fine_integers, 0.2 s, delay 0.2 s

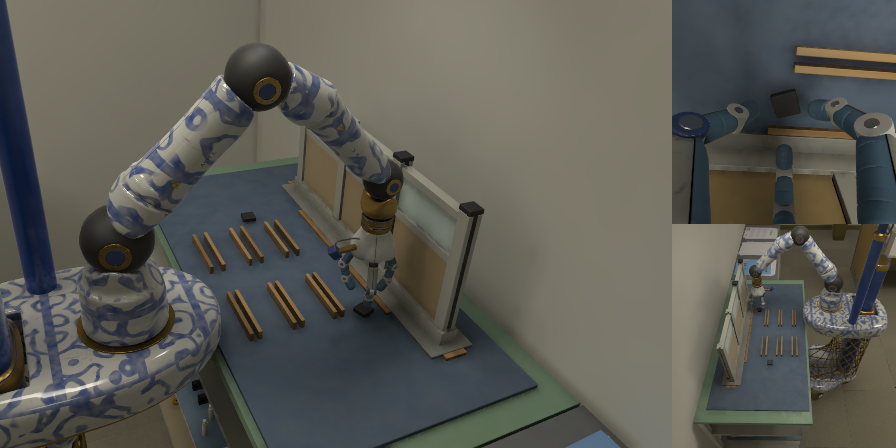R 520 -35 77, 0 0 -100, 43 90 0, 51, tips 0 -34 147, 29 17 147, -29 17 146. Base. Camera -46 -853 818, 43 74 -51, 89 -46 9
51991,-3540,7651,-7006,-30609,-28,5131,0,-3370,14652,2876,1678,14670,-2929,1719,14619,0,0,0

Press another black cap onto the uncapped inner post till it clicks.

52004,-3534,6922,-7013,-30624,-27,5133,0,-3435,14654,2853,1687,14676,-2933,1727,14614,2,-8,0
